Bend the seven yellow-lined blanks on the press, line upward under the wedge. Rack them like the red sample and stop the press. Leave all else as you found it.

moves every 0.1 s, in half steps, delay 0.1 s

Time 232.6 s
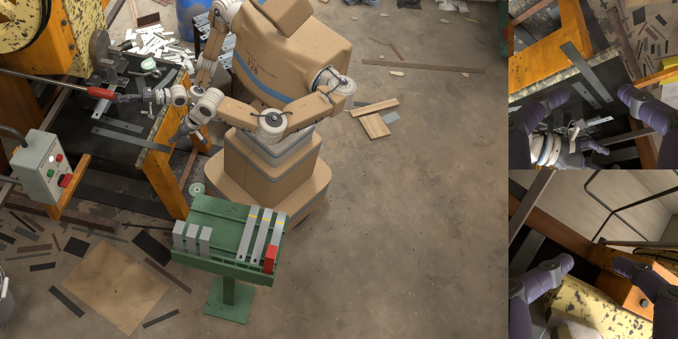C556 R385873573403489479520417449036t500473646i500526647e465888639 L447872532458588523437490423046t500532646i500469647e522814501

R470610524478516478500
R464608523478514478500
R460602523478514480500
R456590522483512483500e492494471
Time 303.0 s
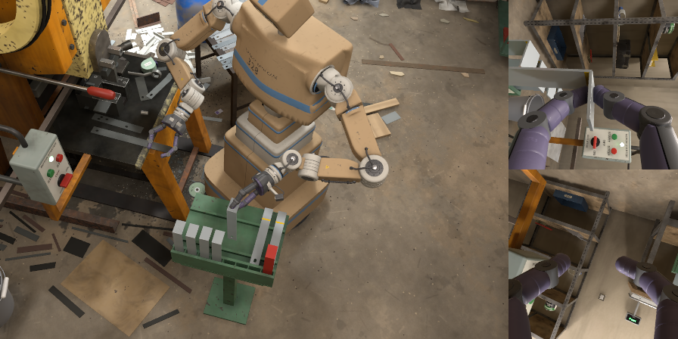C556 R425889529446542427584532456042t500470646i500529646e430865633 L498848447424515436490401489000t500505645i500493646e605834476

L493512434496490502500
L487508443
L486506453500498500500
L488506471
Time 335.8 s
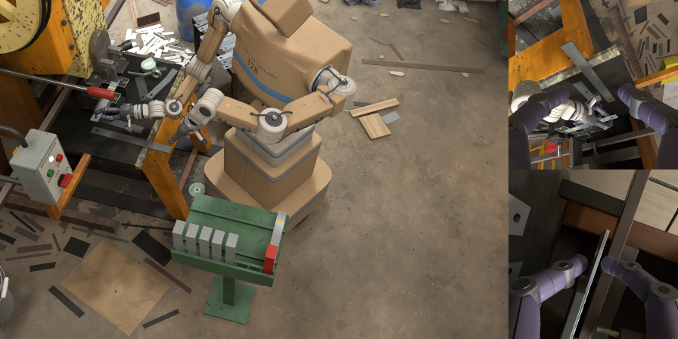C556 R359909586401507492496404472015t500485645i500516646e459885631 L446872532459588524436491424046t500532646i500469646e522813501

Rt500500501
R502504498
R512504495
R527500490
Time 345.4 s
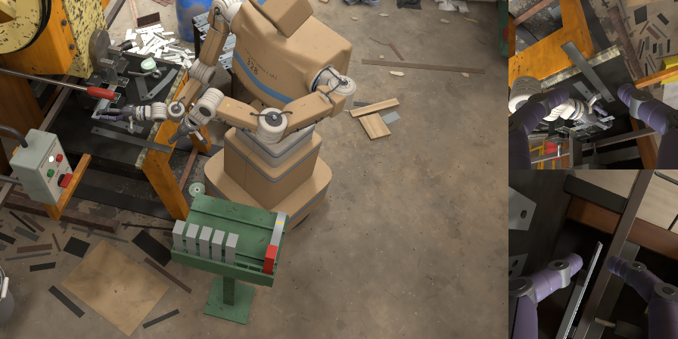C556 R362909586400509498493405468020t500483646i500519647e462885627 L446872532459588524436491424046t500532646i500469646e522813501

R486504503t500506500i500495500
R492504501t500506500i500495500
Rt500506500i500495500
Rt500506500i500495500
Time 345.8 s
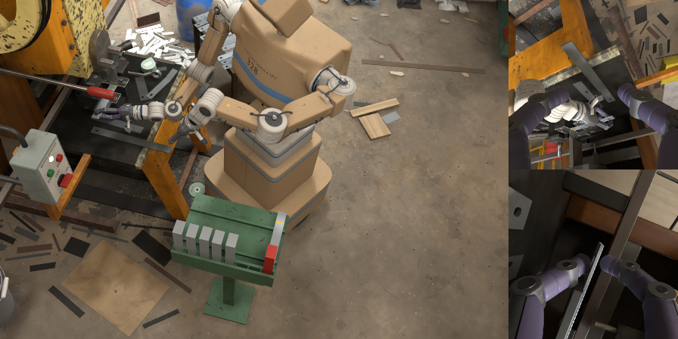C556 R359909586400509498492405468008t500489646i500514647e460884627 L446872532459588524436491424046t500532646i500469646e522813501

Rt500501499i500495500
Ri500495500
Rt500508496i500491496
Rt500521490i500477487
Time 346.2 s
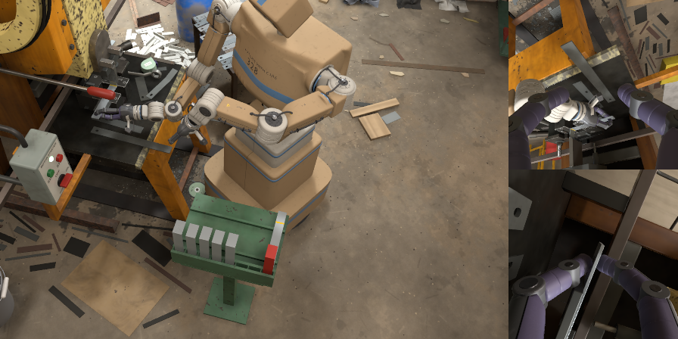C556 R359909586400509498492405468002t500491646i500509647e460884627 L446872532459588524436491424046t500532646i500469646e522813501

Rt500530482i500465475
Rt500530481i500462472
hold
Ri500462472
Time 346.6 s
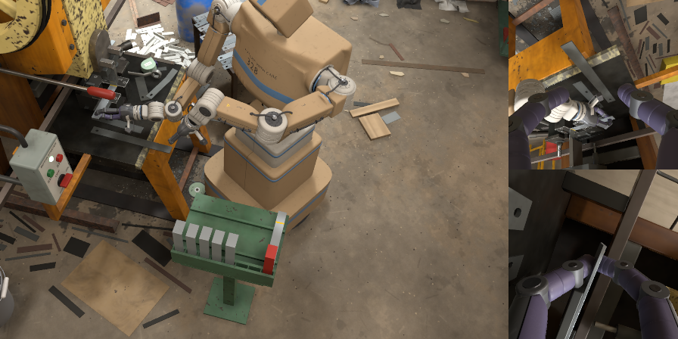C556 R359909586400509498492405469000t500495645i500508646e460884627 L446872532459588524436491424046t500532646i500469646e522813501

R498504498506500498500 Lt500495500i500505500
R502502498516500495500
R506500496522502494500 Lt500498500i500502500
R516498495 Lt500491498i500513497
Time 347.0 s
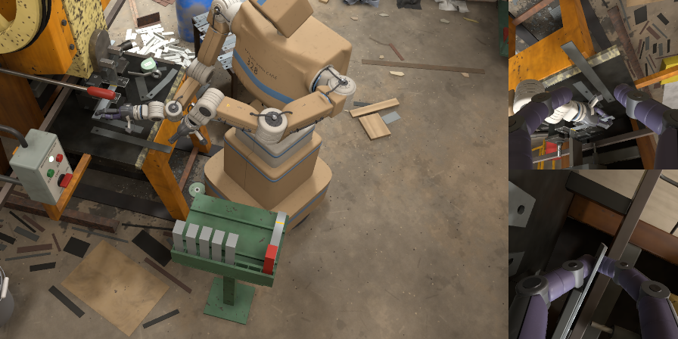C556 R360909586401511499490408462000t500495645i500508646e460884627 L446872532459588524436491424038t500528646i500473646e522813501

R533498491506504498500 Lt500497499i500503499
R563496485502506500500 Lt500501500i500499501
R584494477 Lt500504501
R596492470504500502500
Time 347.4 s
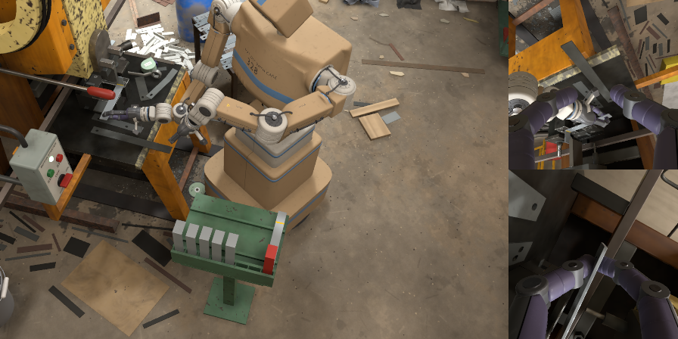C556 R370908583401512502488410459000t500495645i500508646e465886626 L446872533459588524436491424033t500525646i500476646e522813501

R595492464508494501500
R579494460512484505500e559508505
R559496457517476507500 L494502498
R547496456521470506500 L496498494498502502500
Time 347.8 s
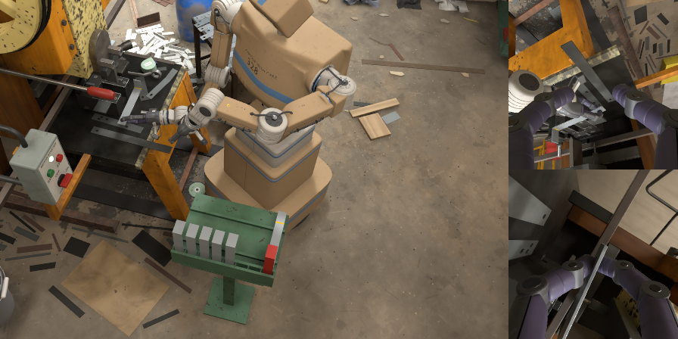C556 R389905576401510495493412452000t500495645i500508646e477888626 L446872532459588524436491424036t500527646i500474647e522813501

R539496457523466506500 L497494486496506506500
R535498457521464508500 L500486474493510511500
R533498457521464508500 L503478460489514515500
R533496459521466506500 L506470449486518521500
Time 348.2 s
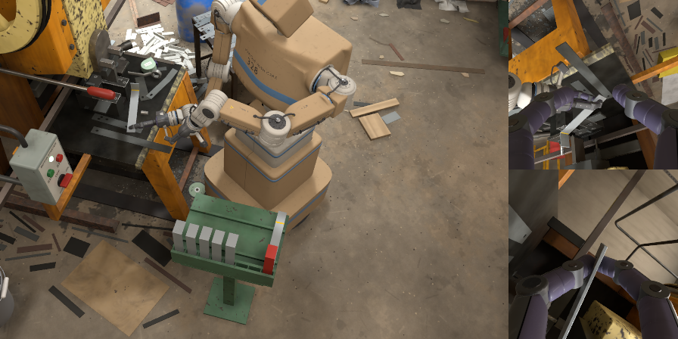C556 R397904566404507472511420440000t500495645i500508646e478890635 L447870528455586523433484428036t500527646i500474647e525813498

R533496459521466506500 L505464441484520525500
R533496457521466506500 L507462437484522527500e575492432
R531496457521466506500 L507462437484522527500e577498438
R531496457521466506500 L509462437484522527500e578502442
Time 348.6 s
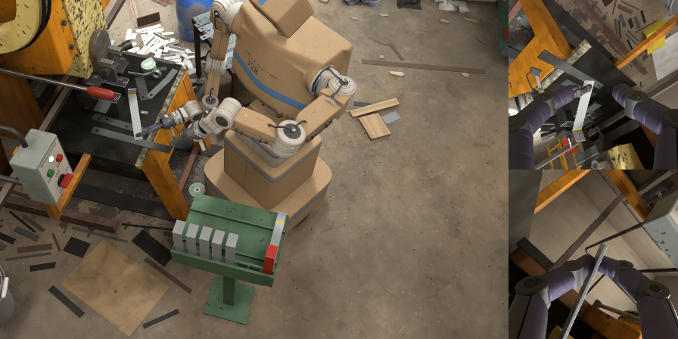C556 R405903556413509451530431434000t500495645i500508646e474890643 L449862516442579521428463441036t500527646i500474647e535811488

R531494457519466507500 L507462435482522528500
R533496455519466509500 L507466435482522528500
R532490451519464509500 L505460435484522527500
R534492449519464509500 L507462435484522527500
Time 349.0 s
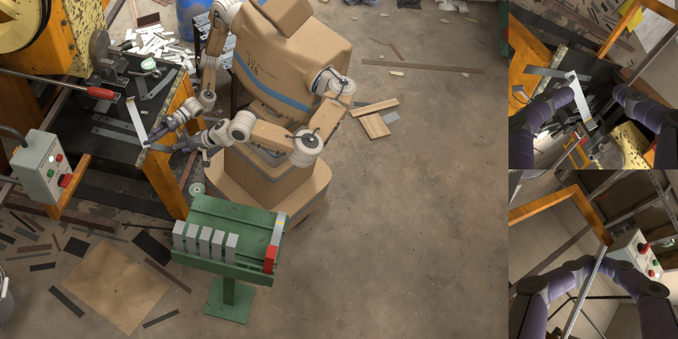C556 R413901546427513432550442435000t500495645i500508646e468889648 L451853502430569521430442459036t500527646i500474647e547811479

R534492447517464511500 L507464435484522527500
R536488445513464511500 L507464435482522528500
R537486439513464511500e458482477 L507462435482522528500
R539484435513464511500 L507462435484522527500
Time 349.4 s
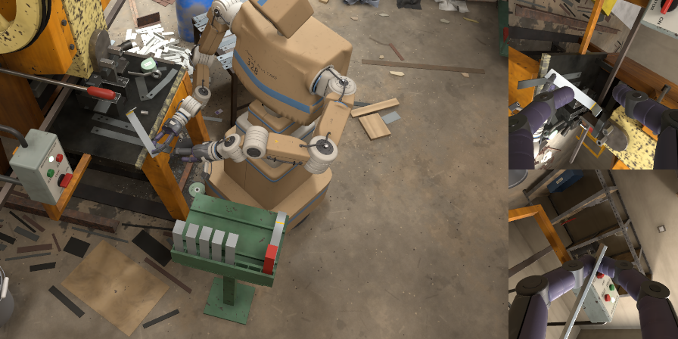C556 R421899535443516419567452443000t500495645i500508646e459886649 L453845490423558525437426476036t500527646i500474647e558812474

R539482433511462513500 L505466441486520525500
R539482431509462513500 L504474450488516523500
R538480427507462513500 L503478462489512517500
R540478423505462514500 L502486474493510511500
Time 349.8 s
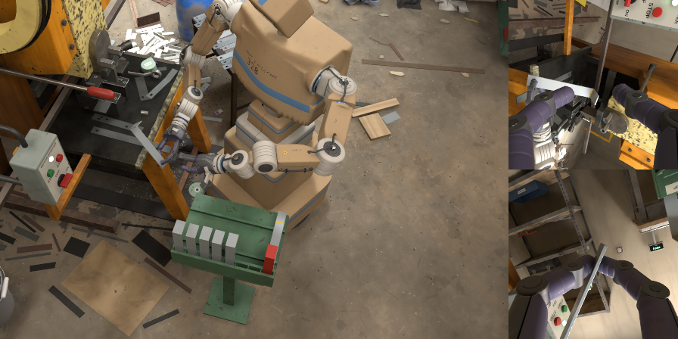C556 R430895521465519408584463460000t500495645i500508646e450882643 L454837478417546531449414493036t500527646i500474647e563812473

R542476420503462514500 L499492486496506506500
R542476420503462514500 L496498494
R542474420503462514500 L496502498
R544474418503462514500
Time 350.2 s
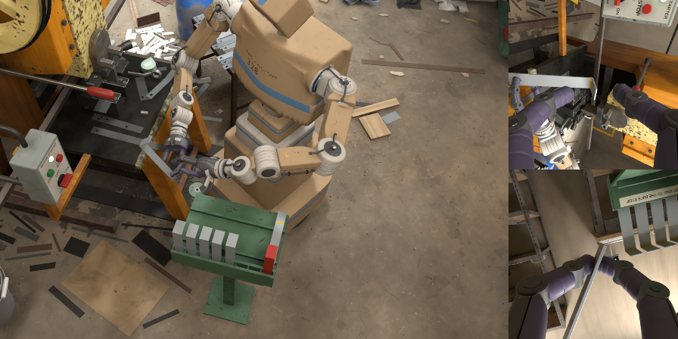C556 R440890504488520403595473483000t500495645i500508646e443876631 L455835475416543533454411498036t500527646i500474647e564811473

R542474420503464514500
R540474421503464514500
R535478431503468512500t500527482i500461471
R524484452503478508500
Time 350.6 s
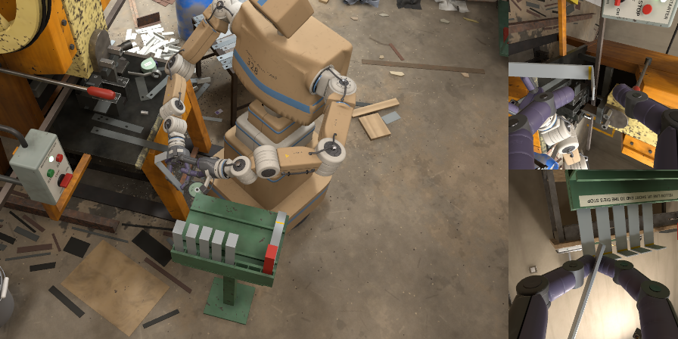C556 R451884485515522404598485512000t500495645i500508646e440866613 L455835475416543533454411498036t500527646i500474647e564811473

R514490471500486504500
R503494488500494502500
hold
hold
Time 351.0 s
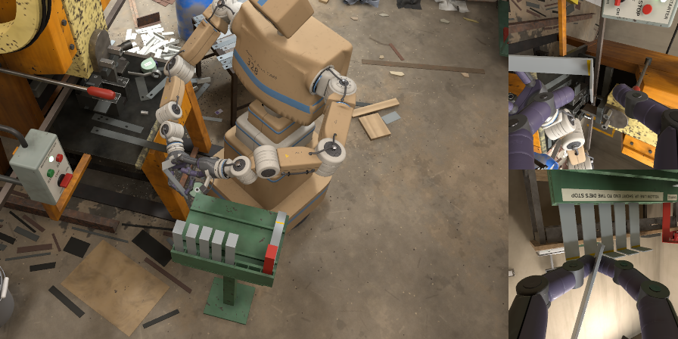C556 R454882480523523406597488521000t500495645i500508646e441859603 L455835475416543533454411498036t500527646i500474647e564811473

hold
R498502500
hold
hold
